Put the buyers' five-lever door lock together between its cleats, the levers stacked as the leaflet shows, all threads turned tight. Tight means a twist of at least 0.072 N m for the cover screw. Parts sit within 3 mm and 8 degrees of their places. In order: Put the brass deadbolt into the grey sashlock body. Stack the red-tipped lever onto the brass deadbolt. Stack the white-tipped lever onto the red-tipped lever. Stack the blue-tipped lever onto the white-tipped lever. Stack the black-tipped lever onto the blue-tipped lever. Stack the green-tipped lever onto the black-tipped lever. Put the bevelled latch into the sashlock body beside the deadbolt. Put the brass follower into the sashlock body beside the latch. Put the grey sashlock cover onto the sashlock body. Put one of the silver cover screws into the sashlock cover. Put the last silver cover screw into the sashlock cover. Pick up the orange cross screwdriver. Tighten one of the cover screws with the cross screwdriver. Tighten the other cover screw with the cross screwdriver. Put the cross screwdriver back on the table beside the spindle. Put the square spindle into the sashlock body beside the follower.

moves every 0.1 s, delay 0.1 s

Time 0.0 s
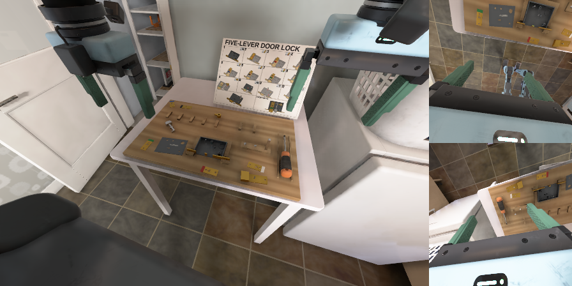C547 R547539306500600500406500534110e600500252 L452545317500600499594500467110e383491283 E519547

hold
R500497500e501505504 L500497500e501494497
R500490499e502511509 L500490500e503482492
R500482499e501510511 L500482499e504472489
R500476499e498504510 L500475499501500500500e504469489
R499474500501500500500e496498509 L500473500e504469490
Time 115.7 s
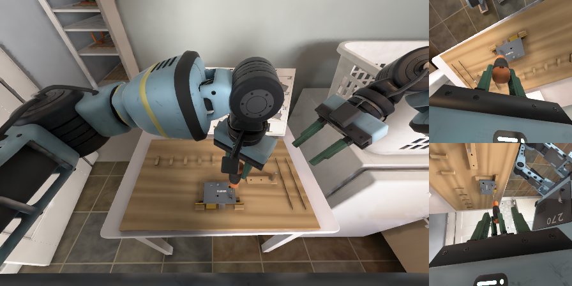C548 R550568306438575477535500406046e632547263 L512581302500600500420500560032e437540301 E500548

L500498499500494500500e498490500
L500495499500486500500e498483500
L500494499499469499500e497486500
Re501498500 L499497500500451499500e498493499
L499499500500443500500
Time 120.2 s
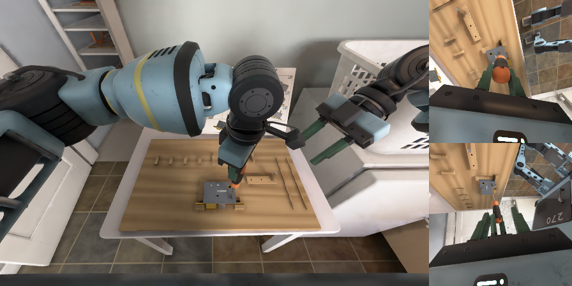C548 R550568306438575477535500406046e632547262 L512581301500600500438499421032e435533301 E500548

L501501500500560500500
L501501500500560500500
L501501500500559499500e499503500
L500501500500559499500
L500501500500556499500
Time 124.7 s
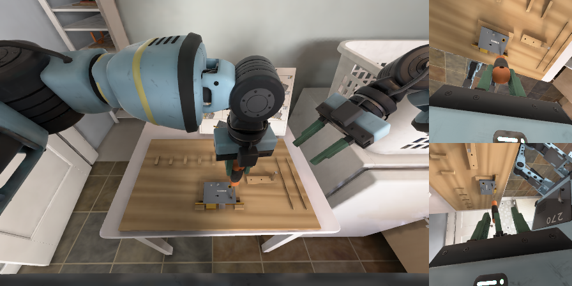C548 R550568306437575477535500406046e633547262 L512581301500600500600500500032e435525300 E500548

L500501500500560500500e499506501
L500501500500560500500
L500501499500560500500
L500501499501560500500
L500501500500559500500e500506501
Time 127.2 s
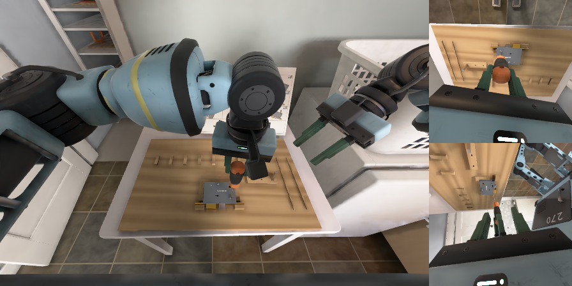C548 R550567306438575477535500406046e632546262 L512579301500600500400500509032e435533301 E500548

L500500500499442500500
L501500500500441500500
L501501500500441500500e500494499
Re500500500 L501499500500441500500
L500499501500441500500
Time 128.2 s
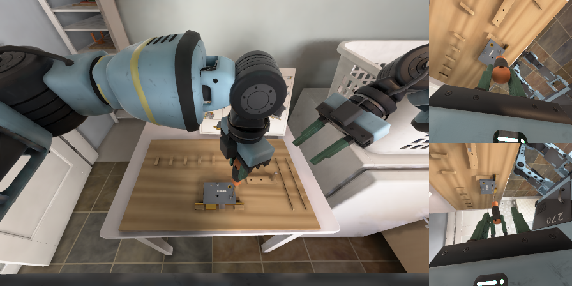C548 R550568306438575477535500406046e632547263 L512580301500600500551500414032e435526300 E500548

L500499501500442500500
L499500501500441500500e498491498
L499500501500441499500
L499499500500441499500
L499499500500442500500e499491498
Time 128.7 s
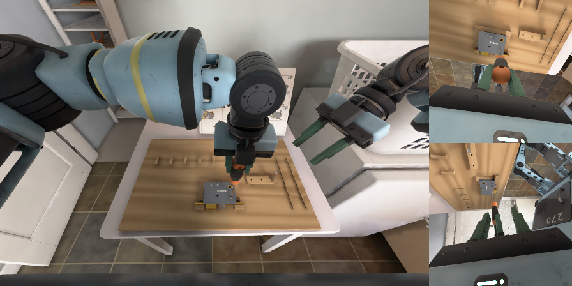C548 R550568306438575477535500406046e632547262 L512580302500600500600500506032e435523300 E500548

L499500500500442500500
L499500500500441500500e499488497
L499500500500445500500
L500501500500466500500
L501502500500488499500
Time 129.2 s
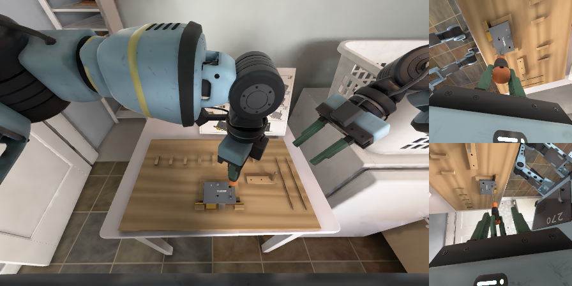C548 R550568306438575477535500406046e632547262 L512580302500600500547500588032e435518298 E500548

L500504500500498500500
L499505500500504500500
L500503500500525500500
L501501500500547500500
L501501500500558500500e502508502
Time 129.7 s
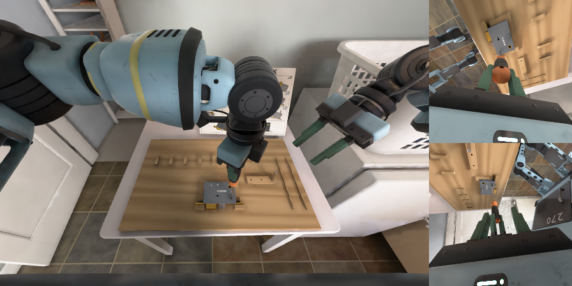C548 R550568306438575477535500406046e632547263 L512581302500600500564500577032e435520299 E500548

L501501500500560500500
L501501499500560500500
L501501499500559500500e501510502
L501501500500560500500
L500501500500560500500e500506502
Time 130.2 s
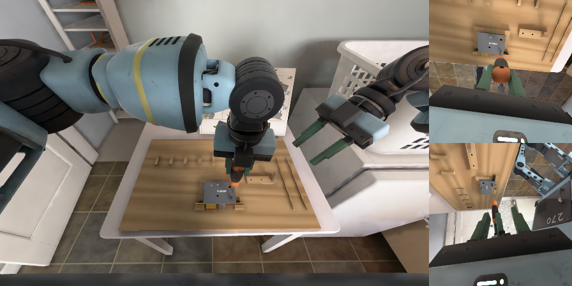C548 R550568306438575477535500406046e632547262 L512581301500600500594500467032e435525300 E500548

L500501499500560500500
L500501499500559500500
L500501500500560500500e499507501
L500501500500560500500
L500502500500560500500
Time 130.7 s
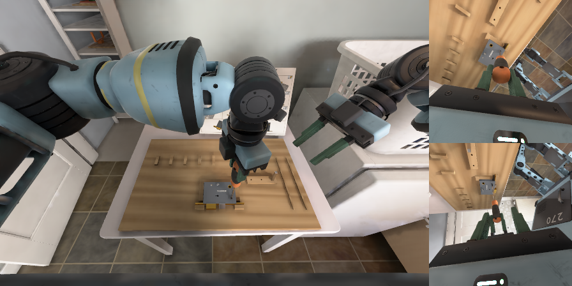C548 R550568306437575477535500406046e632547262 L512581301500600500511500401032e435529301 E500548

L500502499500559500500e500506501
L500502499500559500500
L499501500500560500500e499503500
L499502500500560500500
L499502500500560500500
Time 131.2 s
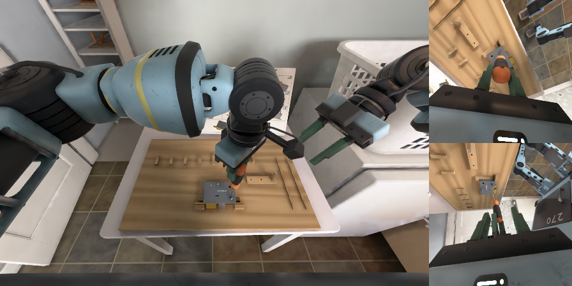C548 R550568306437575477535500406046e632547263 L512582301500600500422500437032e435532301 E500548

L500502500500560500500
L500501501500560500500e499505501
L500502501500558500500
L500502500500554500500e499502500
L500502500500536500500
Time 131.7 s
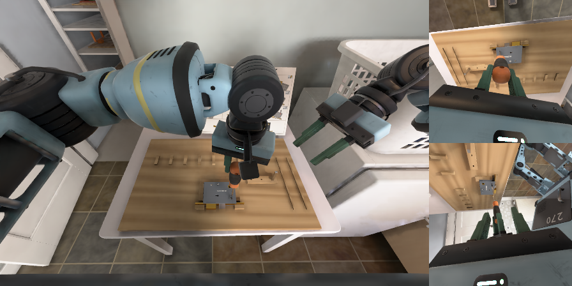C548 R550567306438575477535500406046e632547262 L512581301500600500408499540032e435533301 E500548

hold
L500501500499503499500
hold
hold
L500498499500494500500
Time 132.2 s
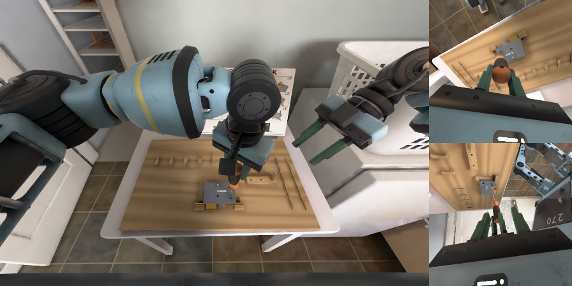C548 R550568306438575477535500406046e633547263 L512582301500600500420500560032e435534301 E500548

L500495499500486500500
L500495499500469500500
L501497499500451500500
L501498499500443500500e501495500
L501499499500442500500
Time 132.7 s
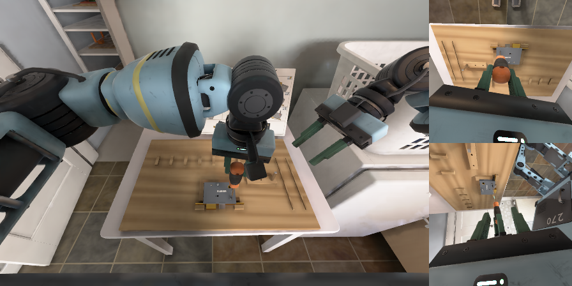C548 R550568306438575477535500406046e632547262 L512580301500600500400500508032e435533301 E500548

L501499500500441500500e500492499
L502498500500441499500
L501500501500442499500
L501502501499442500500e500494499
L501499501499441500500
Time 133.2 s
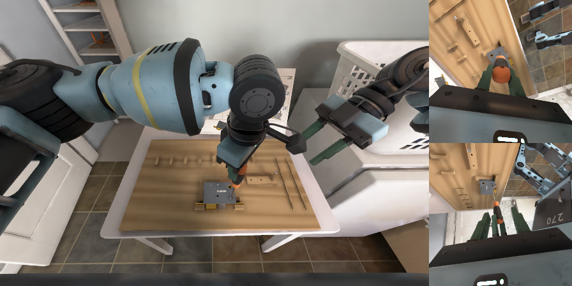C548 R550569306438575477535500406046e632547263 L512581301500600500456500410032e435530301 E500548

L501499500500441500500
L500501500500442500500e500494500
L500499501500442500500
L500499502500441500500
L500498502500441500500e498490498
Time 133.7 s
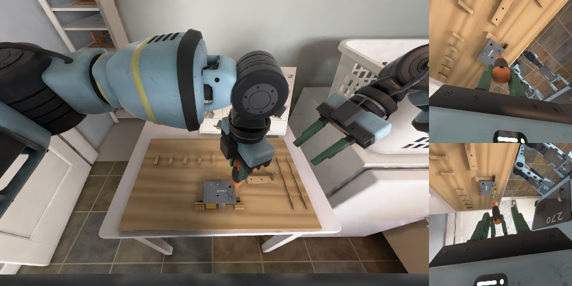C548 R550567306438575477535500406046e632546262 L513579301500600500560500420032e436525300 E500548

L499501501500441500500
L499500501500442499500
L499500501500442499500e497491498
L499499500500441500500
L499499500500441500500
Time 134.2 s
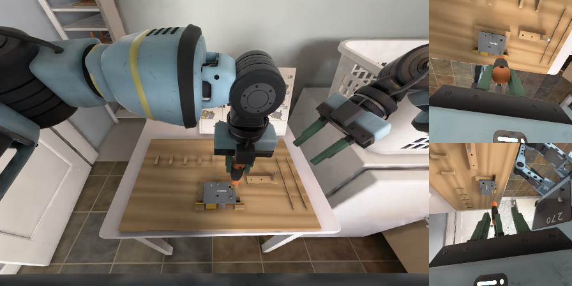C548 R550567306438575477535500406046e632547262 L512579302500600500600500505032e435521299 E500548

L499500500500442499500
L499500500500441499500e499489497
L499500499500445500500
L500501499500466500500
L500503500500488500500
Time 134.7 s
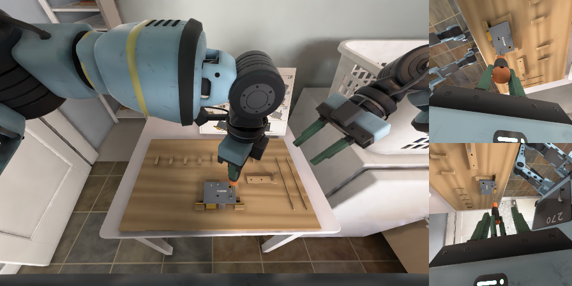C548 R550567306438575477535500406046e632547262 L512579302500600500547500588032e435516298 E500548

L500504500
L500504500500503500500
L500503500500521500500
L501501501500541500500e500507502
L501501501500550500500
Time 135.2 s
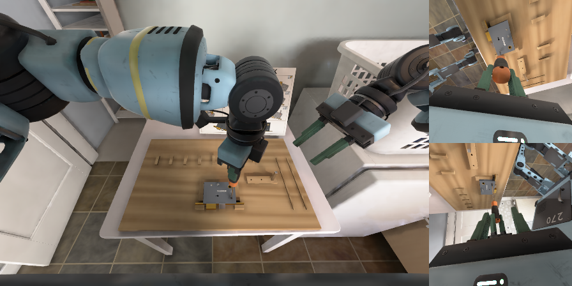C548 R550567306438575477535500406046e632547262 L512581302500600500568500573032e435518298 E500548

L501501500500552500500
L501501500500552500500e500508502
L501501500500551500500
L501501499500551500500
L501501499500552500500e500508502
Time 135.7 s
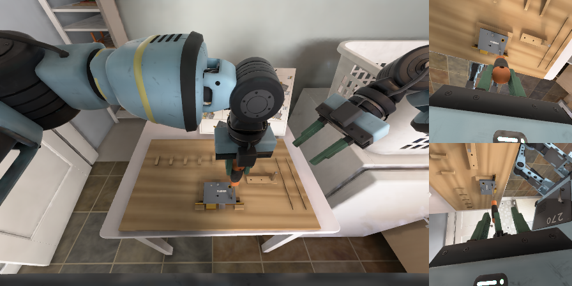C548 R550568306438575477535500406046e632547262 L512581302500600500599500486032e435523300 E500548

L500501499500552500500
L500501499500550500500
L500501500500544500500e500504501
L500501500500537500500
L500501500500534500500
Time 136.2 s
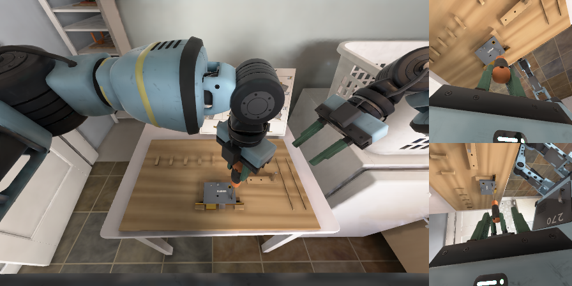C548 R550568306438575477535500406046e632547262 L512581301500600500555500417032e435526300 E500548

L500501499500533500500
L500501499500533500500
L500501499500532500500e500501500
L500501500500521500500
hold
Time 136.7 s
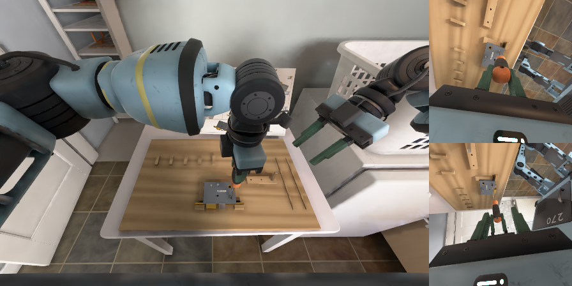C548 R550568306437575477535500406046e632547263 L512582301500600500507500400032e435528301 E500548

hold
hold
L500501500500498499500
L501501500500494499500
L501500501500492500500
L501500501500492500500
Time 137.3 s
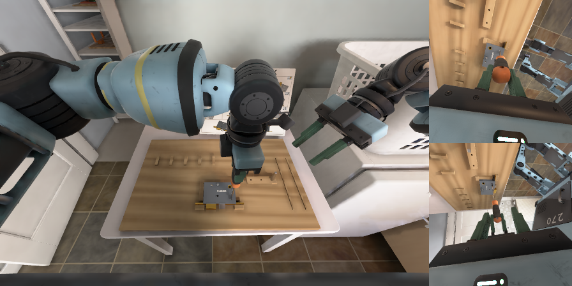C548 R550568306438575477535500406046e633547263 L512582301500600500510500401032e436528301 E500548

hold
L500499500
L500493500500499500500
L500488500500497500500
L499490502500489500500
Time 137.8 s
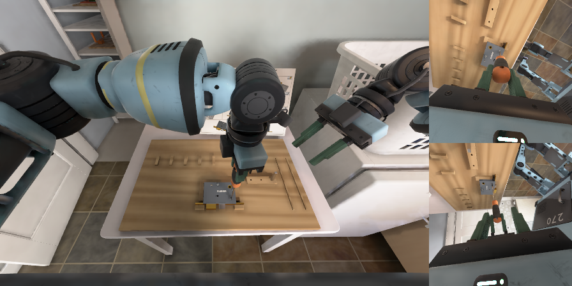C548 R550568306438575477535500406046e632547262 L513581301500600500516500401032e436527300 E500548

L497496504500478500500
L495499506500465500500
Re500500501 L493500507500456499500e493493499
L492500508500450499500e491491498
L492499508500448500500e492492498
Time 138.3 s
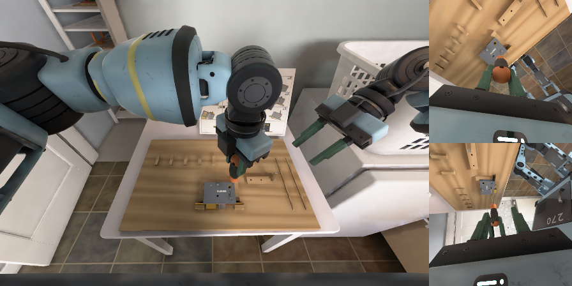C548 R550568306438575477535500406046e633546262 L510578304500600500568500427032e432523299 E500548

L492499508500447500500e494492498
L492500508500447500500e495492498
L492500509500447500500
L492499509500447500500
L492500508500447499500
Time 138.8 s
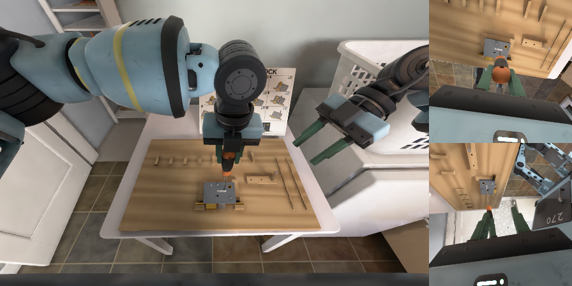C548 R550568306437575477535500406046e633546262 L506578309500600500599500517032e429520298 E500548

L493500508500447499500e494491497
L493500508500450500500e496490497
L493499507500455500500e496491497
L495499505500465500500
L496500504500476500500
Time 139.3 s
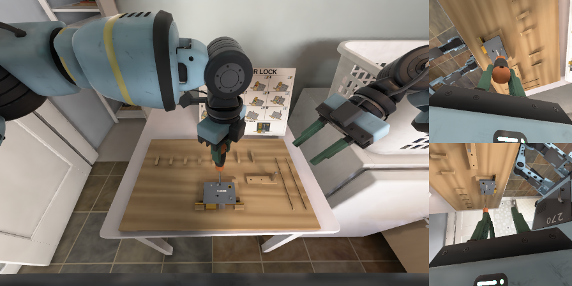C548 R550568306437575477535500406046e633546262 L502578312500600500553500585032e427516297 E500548

L498499503500485500500
L499500501500491500500
L500500500500495500500
hold
hold
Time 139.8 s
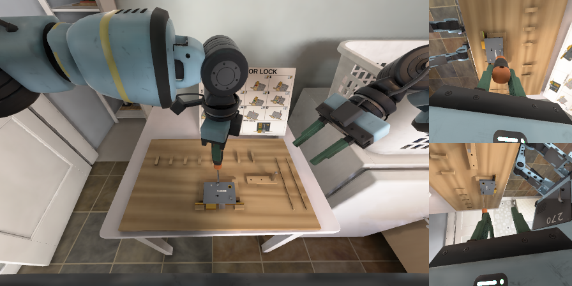C548 R550568306437575477535500406046e633546262 L501578313500600500527500596032e426515297 E500548

L498502501
L497504501
L498505501
L500504501
L500504500
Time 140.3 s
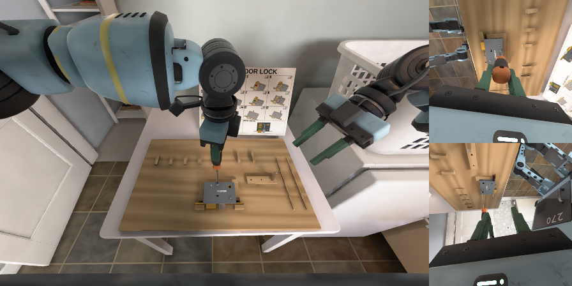C548 R550568306438575477535500406046e633546262 L500579314500600500527500596032e425516297 E500548

L500505500
hold
hold
hold
L500502501500525501500
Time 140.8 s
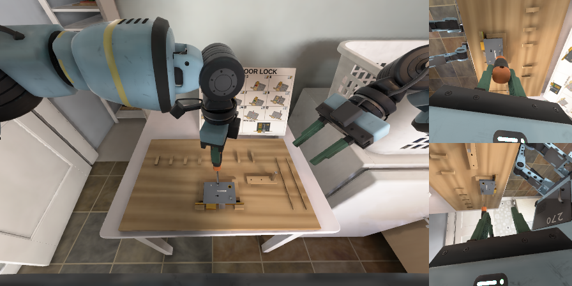C548 R550568306438575477535500406046e633546262 L501580314500600500528500596032e425517297 E500548

L501502501501550501500e501507502
L502501500501559500500
L502501500500559500500e500508502
L501501500500560500500
L501501499500560500500
